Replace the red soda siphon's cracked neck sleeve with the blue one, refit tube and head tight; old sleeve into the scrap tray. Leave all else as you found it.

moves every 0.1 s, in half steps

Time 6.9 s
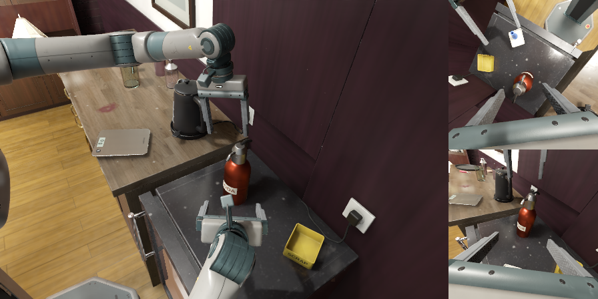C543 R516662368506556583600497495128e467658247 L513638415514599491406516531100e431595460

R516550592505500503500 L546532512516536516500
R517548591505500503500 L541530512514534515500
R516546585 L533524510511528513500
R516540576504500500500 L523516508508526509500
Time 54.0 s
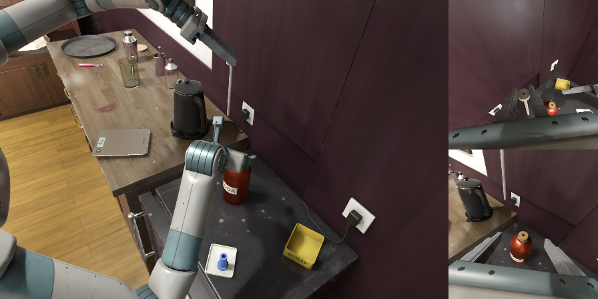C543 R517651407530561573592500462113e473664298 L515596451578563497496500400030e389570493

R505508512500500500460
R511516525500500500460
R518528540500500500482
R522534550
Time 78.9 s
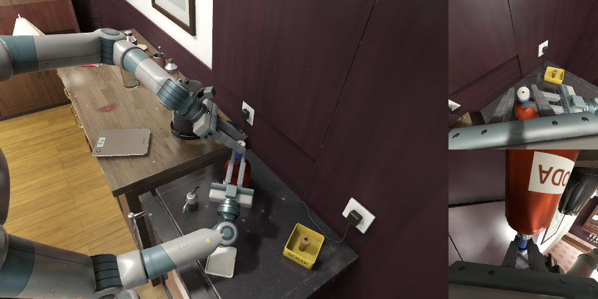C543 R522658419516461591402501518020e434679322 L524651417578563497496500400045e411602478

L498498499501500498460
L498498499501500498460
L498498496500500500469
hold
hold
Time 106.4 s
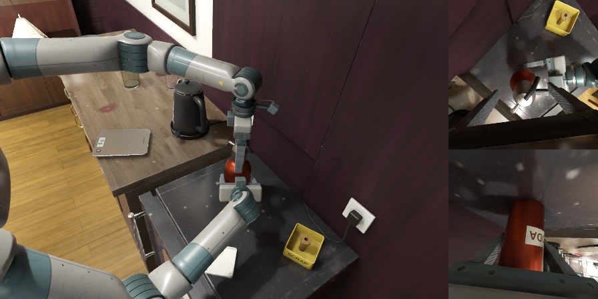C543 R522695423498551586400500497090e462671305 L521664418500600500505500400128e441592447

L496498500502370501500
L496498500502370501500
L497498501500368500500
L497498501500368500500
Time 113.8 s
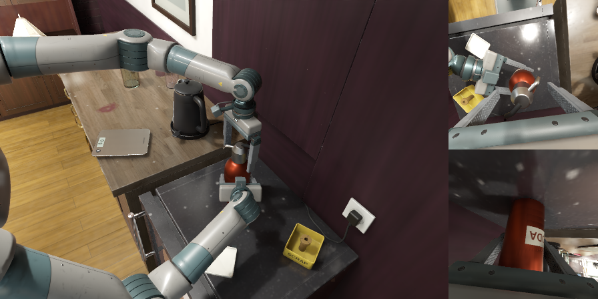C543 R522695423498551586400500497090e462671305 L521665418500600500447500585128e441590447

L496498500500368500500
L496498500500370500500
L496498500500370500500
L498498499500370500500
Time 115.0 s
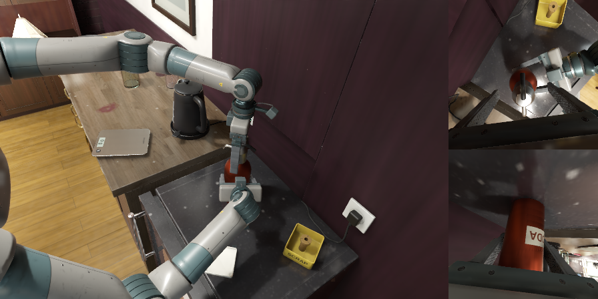C543 R522695423498551586400500497090e462671305 L521665418500600500486500401128e441592447

L496498500500370500500
L496498500500368500500
L496498500500368500500
L496498500500370500500
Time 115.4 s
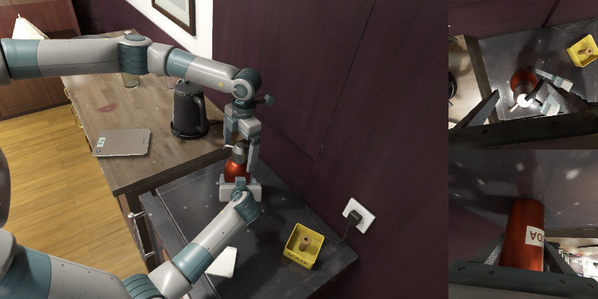C543 R522695423498551586400500497090e462671305 L521665418500600500560500420128e440593447

L498498499502370501500
L497498501502370501500
L498498499500370500500
L498498499500370500500
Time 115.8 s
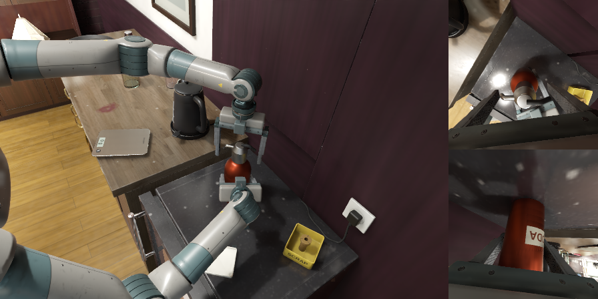C543 R522695423498551586400500497090e462671305 L521665418500600500599500486128e440594447

L498498499500368500500
L498498499500368500500
L501498498500370500500
L499498497500398500500
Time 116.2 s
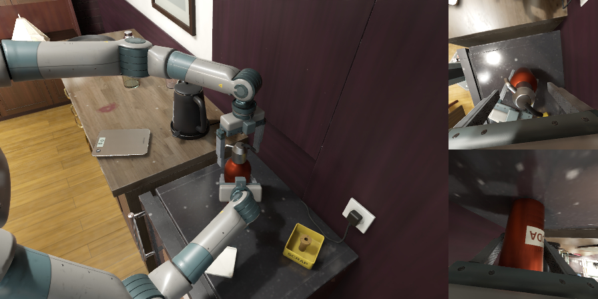C543 R522695423498551586400500497090e462671305 L522665418500600500580500560128e441596446

L498498499500438500500
hold
hold
hold
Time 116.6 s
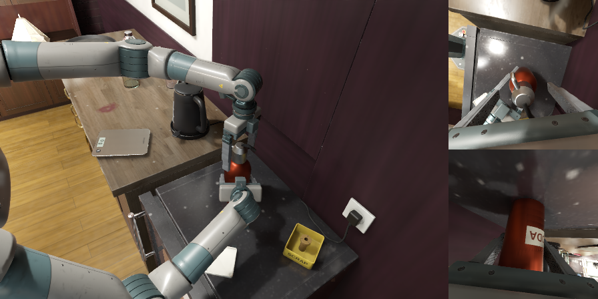C543 R522695423498551586400500497090e462671305 L522665418500600500561500579128e441596446

hold
L496498500500502500460
L496498500500502500460
L497498501500500500460
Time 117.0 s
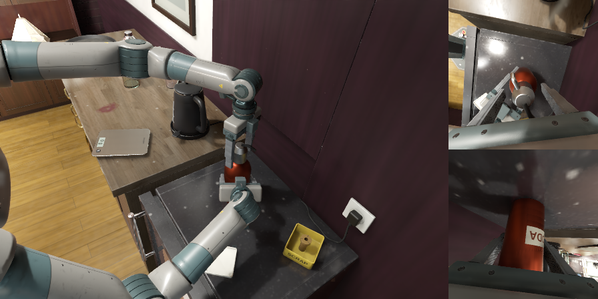C543 R522695423498551586400500497090e462671305 L522665418500600500561500579088e441596446

L498498499500500500460
L498498499500500500460
L497498498500500500460
L497498501500500500490
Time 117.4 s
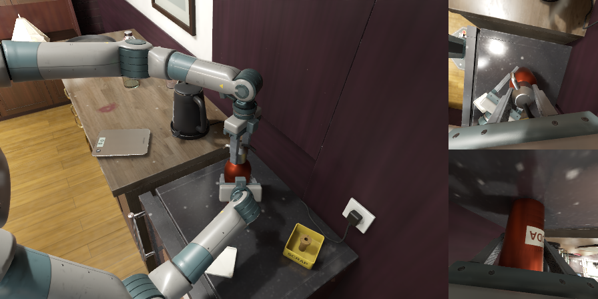C543 R522695423498551586400500497090e462671305 L522665418500600500561500579049e441596445

L496498500500500500490
L497498501500510500490
L496498500500546500500
L497498501500586500500
L496498500500614500500
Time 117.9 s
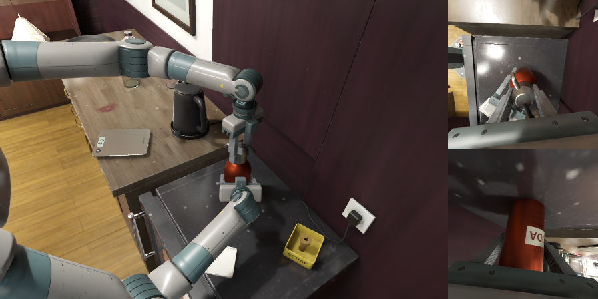C543 R522695423498551586400500497090e462671305 L522665418500600500578500563049e441596446

L497498501500624500500
L496498500500628500500
L496498500500628500500
L497498498500628500500
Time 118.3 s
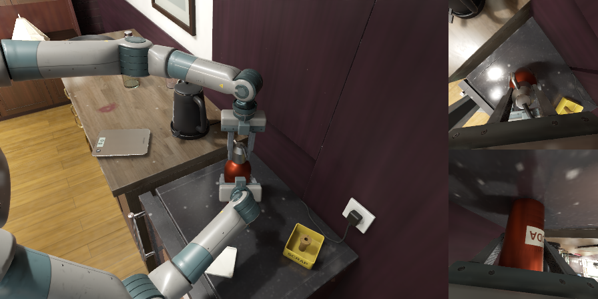C543 R522695423498551586400500497090e462671305 L522665418500600500600500503049e441594446

L497498498500628500500
L496498500500628500500
L496498500498628499500
L496498500498628499500
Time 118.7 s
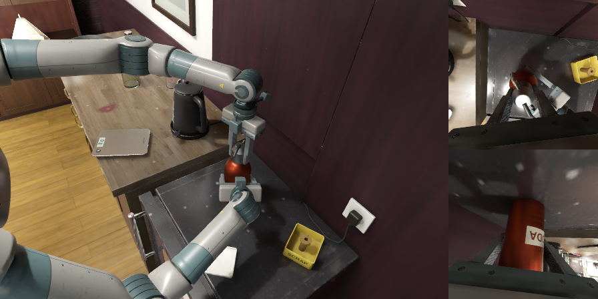C543 R522695423498551586400500497090e462671305 L522665418500600500567500426049e441593446

L496498500500628500500
L496498500500628500500
L496498500500628500500
L497498501500628500500
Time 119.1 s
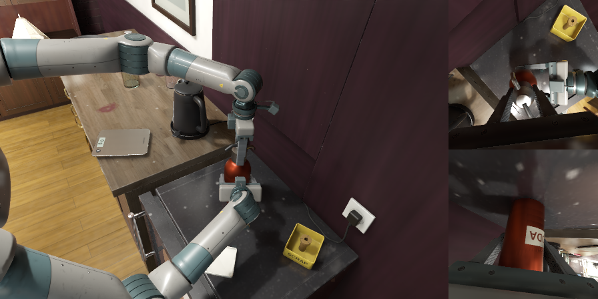C543 R522695423498551586400500497090e462671305 L522666418500600500497500400049e441592446

L497498501500628500500
L497498501500628500500
L496498500500628500500
L496498500500628500500
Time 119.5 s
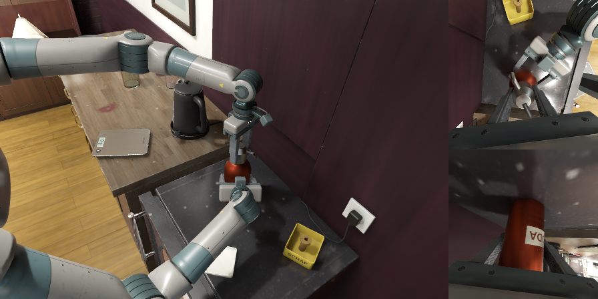C543 R522695423498551586400500497090e462671305 L522666418500600500429500430049e441592446

L496498500500628500500
L497498501500628500500
L497498501500624500500
L497498501500608500500
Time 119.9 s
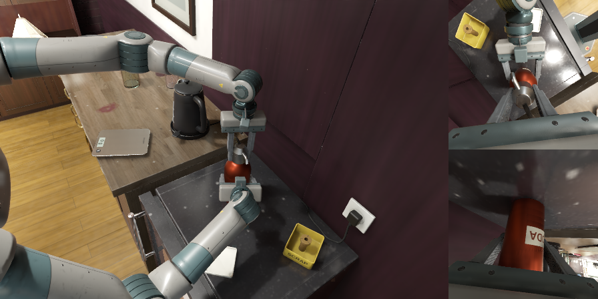C543 R522695423498551586400500497090e462671305 L522666418500600500401500489049e441591446

L497498501500588500500
L497498501500576500500
L496498500500572500500
L496498500500570500500
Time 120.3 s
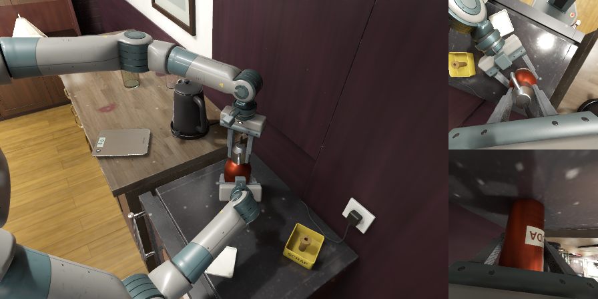C543 R522695423498551586400500498090e462671305 L522666418500600500411500546049e441591446

L496498500500566500500
R497498501500498500500 L496498500500492500500
hold
hold
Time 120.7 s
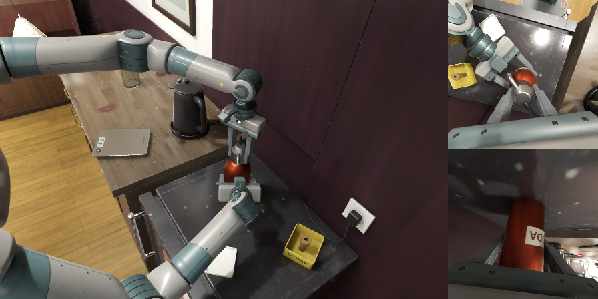C543 R522695423499550586400501498090e462671305 L522666418500600500418500557049e441591446

R500498500
hold
L498498496500502500500
L498498496500520500500
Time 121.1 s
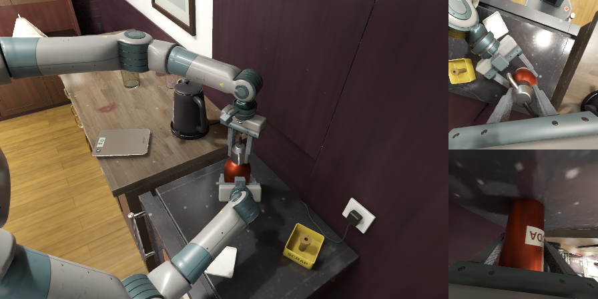C543 R522695423498551586400500498090e462671305 L522666418500600500414500551049e441591446

L498498496500536500500
L495498497500536500500
hold
hold
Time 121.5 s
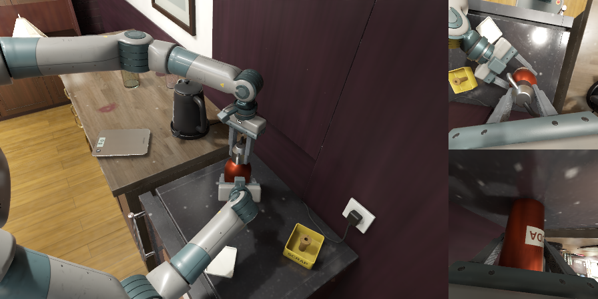C543 R522695423501551586400500500090e461672305 L522666418500600500423500564049e441590446

hold
L494498499500506500500
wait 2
L495498497500516500500
L495498497500524500500
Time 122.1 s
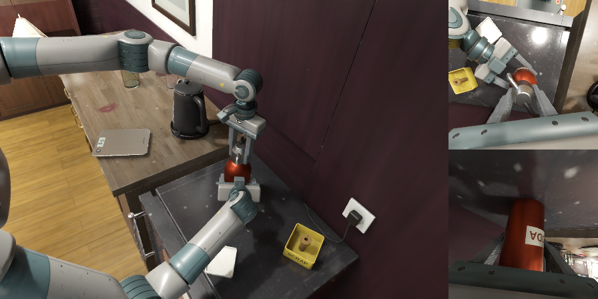C543 R522695423501551586400500501090e461672305 L522666418500600500423500564049e441590446

L494498499500524500500
L496498500
hold
hold
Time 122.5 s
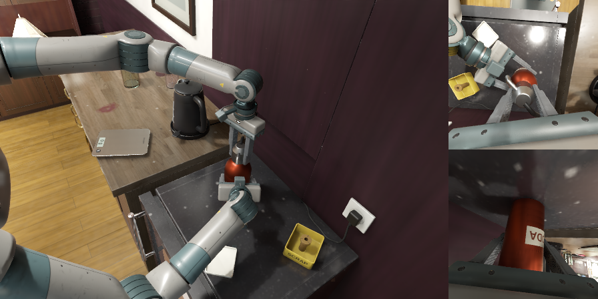C543 R522695423501551586400500501090e461672305 L522666418500600500429500571049e441590446

hold
R496498500500494500538 L496498500500506500535
hold
hold
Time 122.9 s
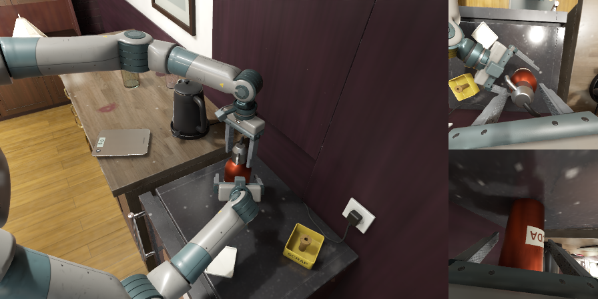C543 R522695423499551586400500499128e462671305 L522666418500600500430500572084e441590446

hold
R498492492 L496488500
R498482480 L496472500
R498468460 L497446501
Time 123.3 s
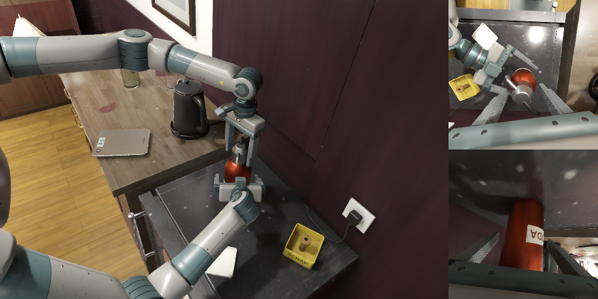C543 R522694422499551586400500498128e462671304 L522664418500600500431500572084e441590446

R498454439 L498420499
R499442421 L491402499
R498434411 L480392495
R499432409 L457406494
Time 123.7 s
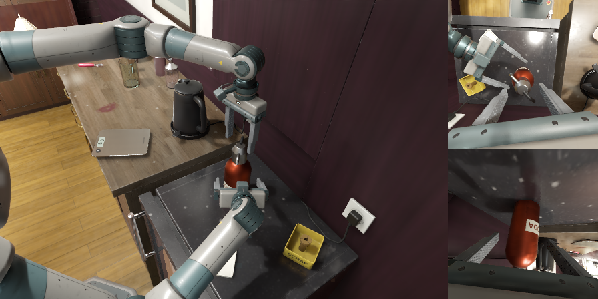C543 R522684407499551586400500499128e463672294 L520647417500600500431500572084e441581448

R499434414 L432430491
R499442426 L421458489
R498456443 L431474493
R498472464 L451486497
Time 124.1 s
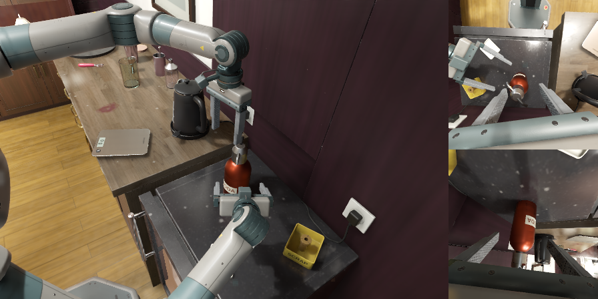C543 R522675395499551586400500498128e465670283 L509640416501600500431500572084e435576457

L473494498
hold
hold
L496498500500500500500
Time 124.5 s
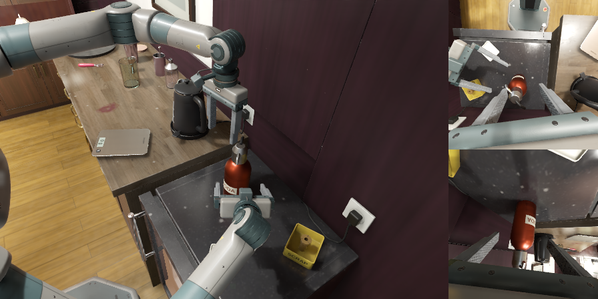C543 R523674394498551586400500498128e465670281 L507639416500600500431500572084e433576459

L496498500
R496496500
hold
hold
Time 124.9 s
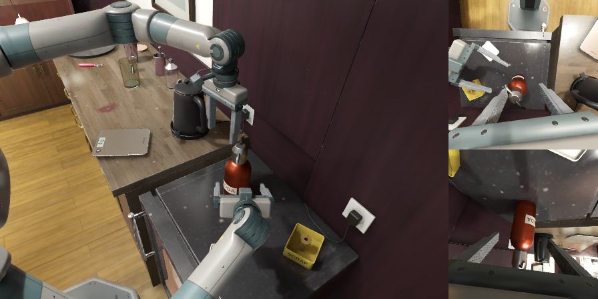C543 R522674394498551586400500498128e465670281 L507639416500600500431500572084e433576459

hold
hold
hold
hold
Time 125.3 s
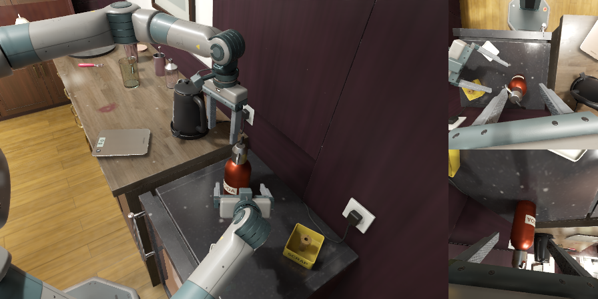C543 R522674394498551586400500498128e465670281 L507639416500600500431500572084e433576459

hold
hold
hold
hold
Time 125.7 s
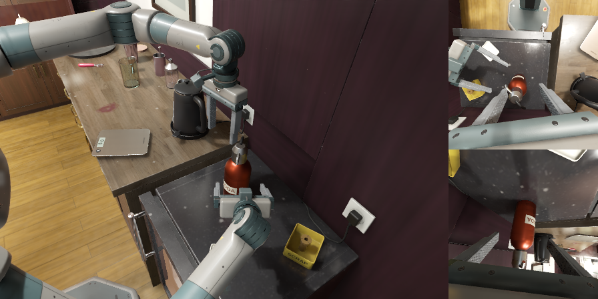C543 R522674394498551586400500498128e465670281 L507639416500600500431500572084e433576459

done
